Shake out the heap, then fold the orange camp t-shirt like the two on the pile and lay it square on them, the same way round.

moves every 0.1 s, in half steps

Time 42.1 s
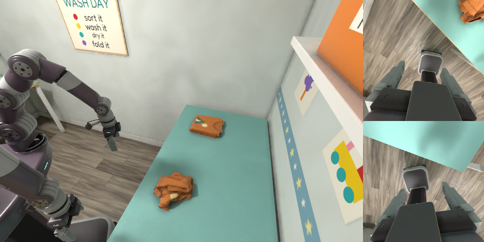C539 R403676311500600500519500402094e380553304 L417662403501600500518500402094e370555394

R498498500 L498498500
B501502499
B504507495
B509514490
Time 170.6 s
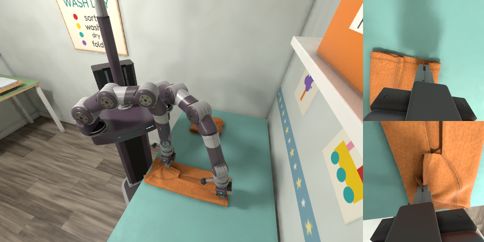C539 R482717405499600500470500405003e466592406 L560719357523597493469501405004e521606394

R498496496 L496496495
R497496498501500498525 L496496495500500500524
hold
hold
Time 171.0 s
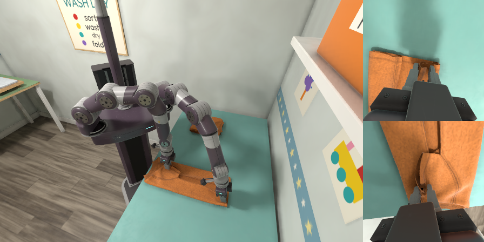C539 R482717404500600501469501405029e466591405 L560718356523597493469500405028e521606394

R497500501
hold
L498498503
R500498504 L499498506
R502498513 L502498515
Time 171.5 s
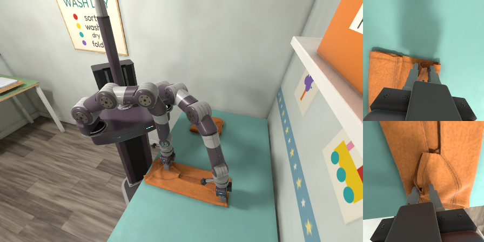C539 R482717404500600501469501405028e466591405 L560718357523597493469500405028e521606394

R503498518500500500504 L505496524500500500504
R504498521 L505496526
R504496521500500500505 L505496526498500499504
R503490518 L504490521
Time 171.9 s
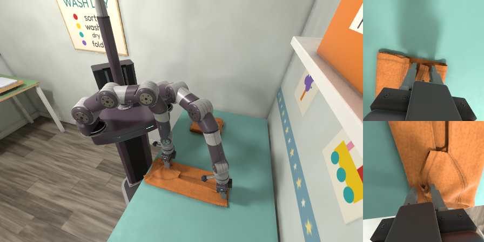C539 R483717408500600500469500405036e466591409 L561718362523597492469500405036e523604396

R501480510498500499506 L501482514501500498507
R496464500500494500500 L496466507503506499500
R489446491500488500506 L489454503500512500506
R478438478500486500500 L479444497500514500500
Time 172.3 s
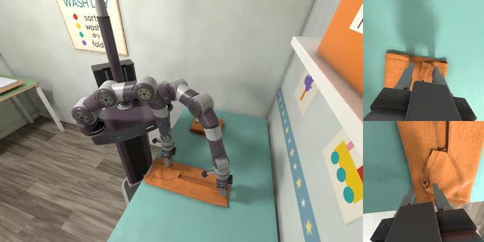C539 R483710409500600500473500404048e464585409 L561712363523597491465500406049e523598398

R470440468500486500504 L472446497500514500503
R469450465500488500500 L470456496500512500500
R474464469499490502500 L473468498502510501500
R483480481499494502500 L482482499
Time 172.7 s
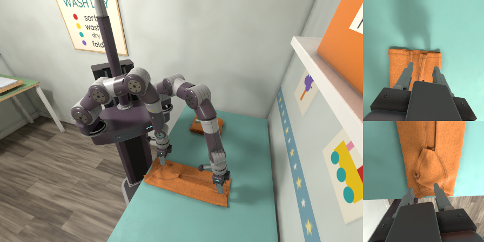C539 R478700402501600500482500402052e459575404 L556703363522597490457500410052e519589398

hold
hold
hold
hold
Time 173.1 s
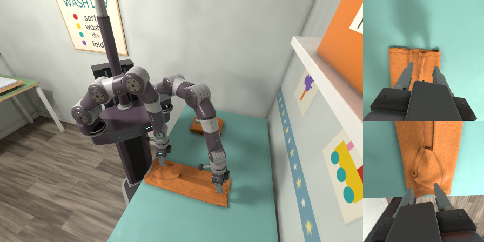C539 R477699401500600500483500401052e458574403 L555702362522597490456500410052e519588398

B502498506
B504496517
B507493529
B510491540
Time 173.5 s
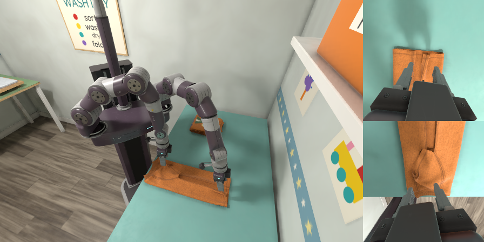C539 R479699402500600500487500401052e459574403 L558702366522597491460500408052e520588400

B514488552
B516486561
B518484568
B520483575
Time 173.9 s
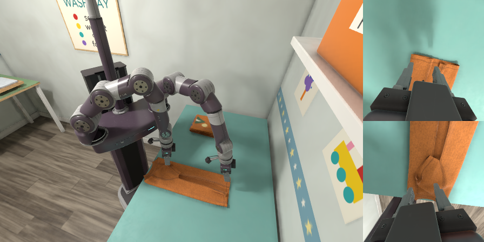C539 R484699403500600500504500400052e465574401 L568702381523597495476500403052e525588408

B521482580
B522482582
B522482582
B521483579
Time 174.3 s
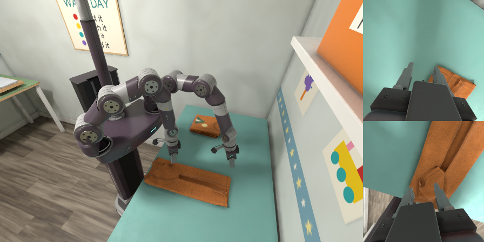C539 R491699406500600500527500404052e473574399 L578702405524597500500500400052e529588421

B520484574
B518484569
B516486561
B514488552
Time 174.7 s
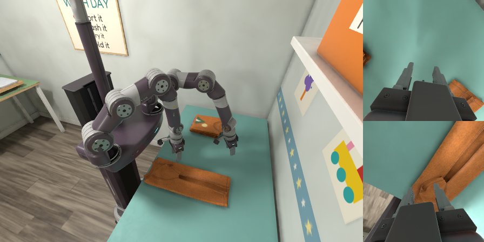C539 R495699409500600500544500410052e479574400 L581703424523597505518500402052e531588433

B511490542
B507493530
B504496517
hold
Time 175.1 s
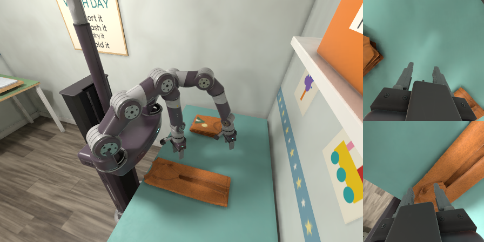C539 R498699412500600500554500416052e482574401 L582702436523597507529500404052e530588438

hold
hold
hold
R503498489500498500500 L498498492500506500500
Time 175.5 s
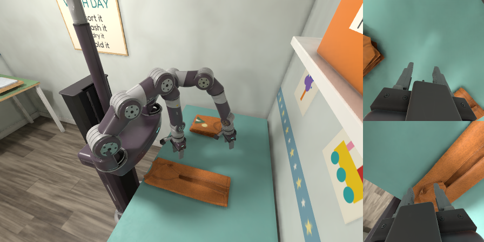C539 R498699412500600500554500416052e482574400 L581702436523597507529500404052e531588438

R506498477500496500500 L496498487501514502500
R509498466500494500500 L496496478501520504500
R512500457500492500500 L494496473501526504500
R517500451500492500500 L495496468501530504500
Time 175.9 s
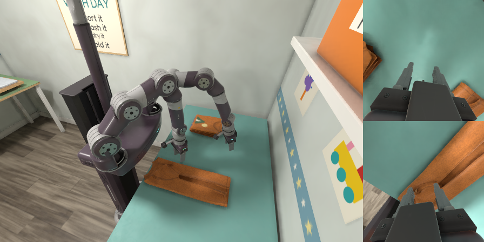C539 R500699406500600500558500418052e485573396 L581702432522598505516502401052e531588436

R518500449500492500500 L495496468501532504500
R520498448499490498500 L495496468501534504500
R521498450499490498500 L492498467499534504500
R521498452500490500500 L492498467499534504500
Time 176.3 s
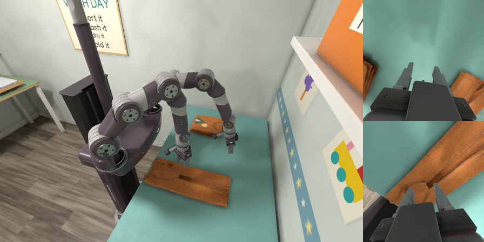C539 R505699395500600500563500422052e489573388 L580702426519598501491502400052e531588434

R521500452500490500500 L493496469501534504500
R521500452498490499500 L493496469502534506500
R522500454498492499500 L493498469502534506500
R525498457500492500500 L493498469499534504500
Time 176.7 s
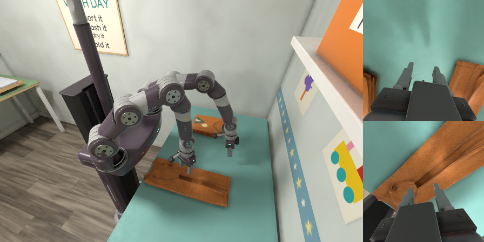C539 R510699386500600500568500427052e493574380 L579702419515599498467503406052e530589431

R525498459500490500500 L491498469499534504503
R523498460499490498500 L489496470501534504500
R524500462499490498500 L489498470501534504500
R527500465500490500500 L489498470502534506500
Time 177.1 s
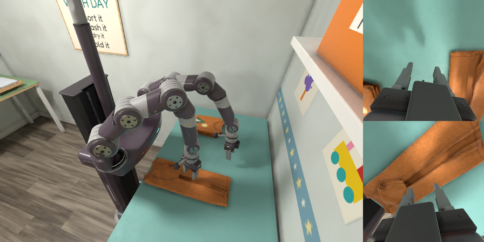C539 R515699378500600501573500432052e495574373 L578702413511599495445502417055e530589428

R530500466498490501500 L489498470502532506500
R530498468498492499500 L490498472501532504500
R529498471499492498500 L488498472501534504500
R529500472499490498500 L488498472501534504500
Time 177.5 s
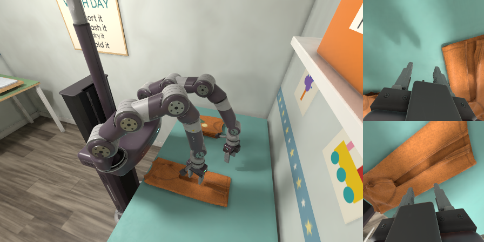C539 R522699371500600500578500437052e497576368 L576702407506600494426501433055e530591425

R530502474500488500500 L488498472501534502500
R532502474500488500500 L488500472502534499500
R532502474499488498500 L488502472502534501500
R532506474499490498500 L488504472502534501500
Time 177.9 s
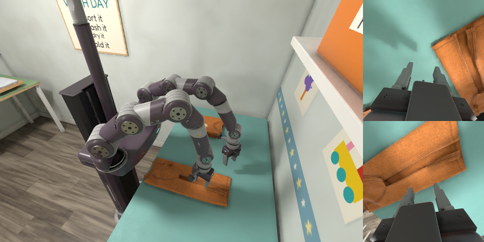C539 R528700366500600500582501443052e499579364 L574702402504600494413501450055e529592421

R532506476500490500500 L488502474502534499500
R532506476500488500500 L488502474502534499500
R532506476499488498500 L488504474502534501500
R534508475499490498500 L488506474502532501500
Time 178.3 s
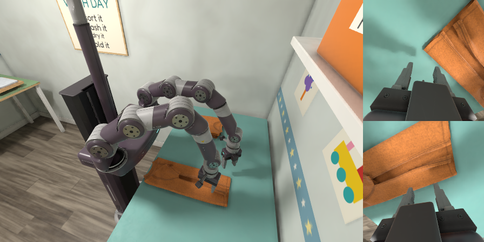C539 R536702360500600501587501451052e502583360 L572703395502600496403501476055e528594418

R535510477499490498500 L488506472502534501500
R535510479499488498500 L488506472502534499500
R534510480500488500500 L486506475502534499500
R536510481500488500500 L487506477502534499500
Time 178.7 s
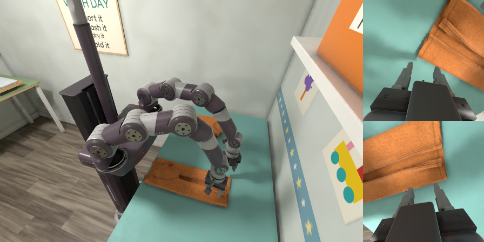C539 R544704356499600501591501459052e504589357 L569705390501600497400501501055e527597414

R537512483499488498500 L488506474502532501500
R535512483499490498500 L489506476502530501500
R531510485499492498500 L487506479502528499500
R524508489499492498500 L490504482502524499500
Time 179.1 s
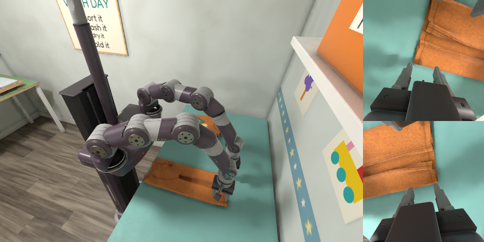C539 R551707352499600501594501466052e507596355 L567707385500600499403500524055e525599410

R517504495499494498500 L492502488502518499500
R510500497
R502500499 L496500499
L498500501500500500500
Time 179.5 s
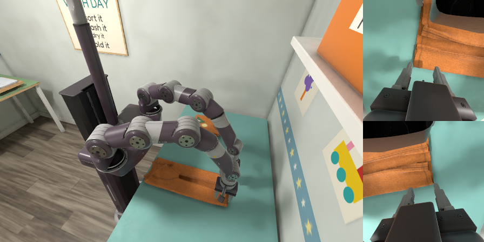C539 R554708351500600500595500468052e507598354 L566707383500600500405500531055e525600409

L498498501
hold
hold
L499498502
hold
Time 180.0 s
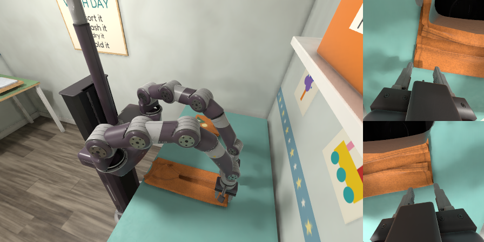C539 R554708351500600500595500468052e507598355 L566707383500600500405500532055e525600409

L497498503
hold
hold
hold
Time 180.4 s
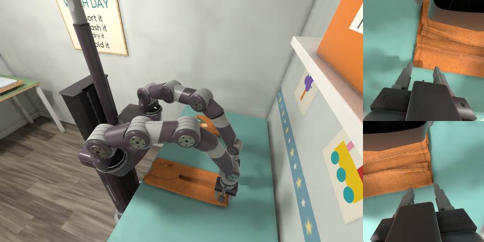C539 R554708351500600500595500468052e507598355 L566707383500600500405500532055e525600409

R505504503501500502500 L504504501501500502497
R511512507501500504495 L509512502501500504500
R515522508501498504500 L513522502501500504493
R519530507501498504500 L515530502500500506500
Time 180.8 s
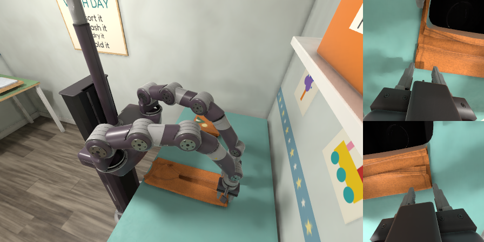C539 R557712352498600501595503469047e508603355 L569711383497600501405497532046e526605409

R516534504502500506500 L515534500500500506500
R511536501502500508500 L510536499502500508500
R508530498502500506500 L506530498
R501524498501500504500 L502522499501500504500
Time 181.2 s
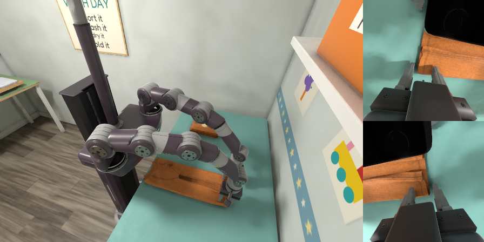C539 R560719352492600502595508469047e510616355 L571718383492600502405492532046e527617410

R500512500501500502500 L500510500
R498502501
hold
hold
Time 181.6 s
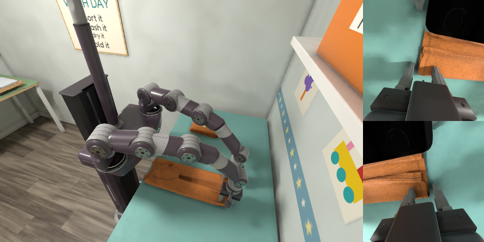C539 R560720352491600502595509469047e509620355 L571719383491600502405491531046e528620410

hold
R498500501 L496500501
R496504501 L496502501
R496504501
R496504501 L498500501
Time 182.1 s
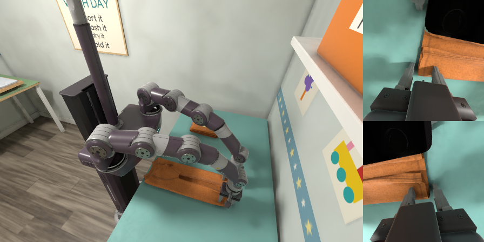C539 R559721352491600502595509469047e509620355 L571719383491600502405491531046e527621410

R498504501 L498500501
R498504501
R498504501 L498500501
R496504501500500500489 L496502501500500500490
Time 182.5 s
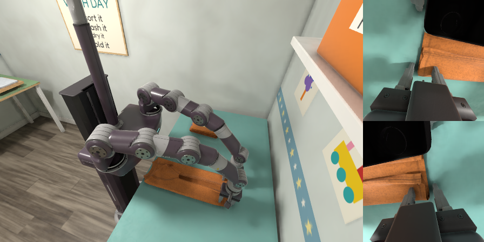C539 R559722352491600502595509469047e509622355 L571720383492600502405491531046e527621410

R494502502 L494500502
R490502503500500500484 L493498504500500500491
R490502503 L493498504
R490502503500500500490 L492498502500500500490
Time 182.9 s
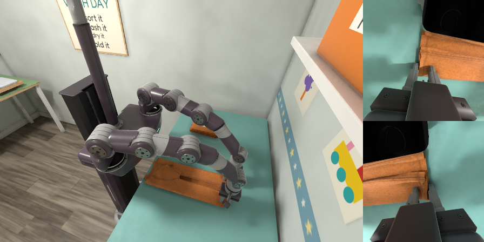C539 R558722353491600503595509469019e509621355 L570720383491600502406491531018e527620410

R490502503 L492500502
R490504503500500500491 L490502503500500500491
R488504503 L490500503
R490504503500500500494 L492500502500500500495
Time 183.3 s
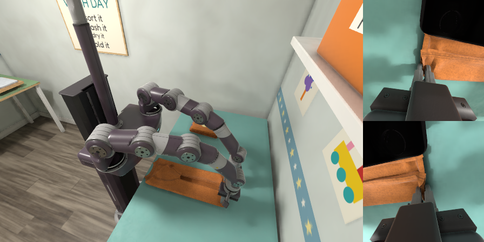C539 R558722353492600503595509469011e509619355 L569720384492600502405491531009e527619410

R488502503500500500494 L492502502
R488504502 L493502504
L493502504
hold
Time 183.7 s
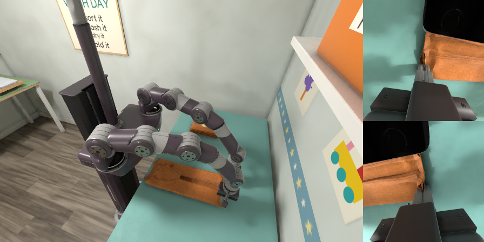C539 R557722353492600503595508469005e509618355 L568720384492600502405491532004e527618410

R494504502500500500490 L496502501500500500490
hold
hold
hold
R490490501 L494490502502500499500
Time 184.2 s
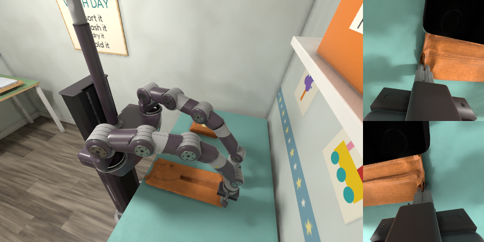C539 R557722353492600503595508469004e509618355 L568720384492600502406491532003e527618410

R488476502 L491476505501500498500
R485460505499502498500 L487460506501500496500
R481448506497502497500 L481448506500500494500
R473442508496500495500 L473442508498500494500
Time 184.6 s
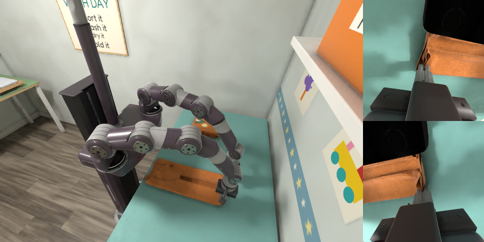C539 R555716354494600502595507468004e509607356 L566715385494600502405494532003e526607409

R467440510498500494500 L467440510498500494500
R462442511498500494500 L462442511499500496500
R458444513498500494500 L458446513499500496500
R454450514 L452450514
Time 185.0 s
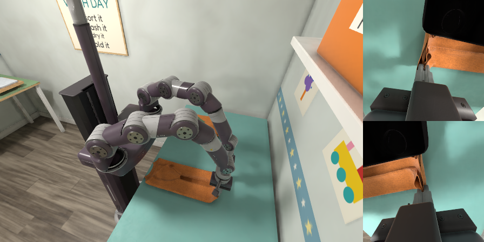C539 R547703356499600500595501468004e505590358 L558702387499600501405499532003e522590410

R450456515 L450456515499500498500
R448462515 L451462517
R450468515 L451468517
R456478513 L458476513
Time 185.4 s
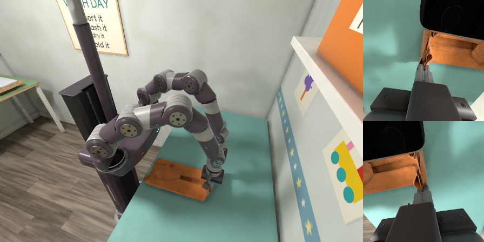C539 R537695359500600500595500468004e499578360 L548694390501600500405500532003e516578412

R468484512 L467484510
R481492508 L483492505
R492496502 L492496502
hold
